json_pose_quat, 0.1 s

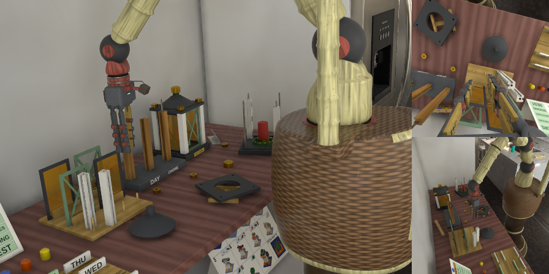R 599 214 229, 0 -1 -100, -31 95 -1, 35. Base. Camera -476 1175 697, 60 -74 -31, -79 -61 -7
{"arm": {"position": [0.599, 0.214, 0.229], "rotation": [0.001, -0.157, 0.988, -0.004], "gripper": 0.035}, "base": [0.000, 0.000, 0.000]}

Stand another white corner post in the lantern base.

{"arm": {"position": [0.596, 0.268, 0.226], "rotation": [0.001, -0.153, 0.988, -0.001]}}
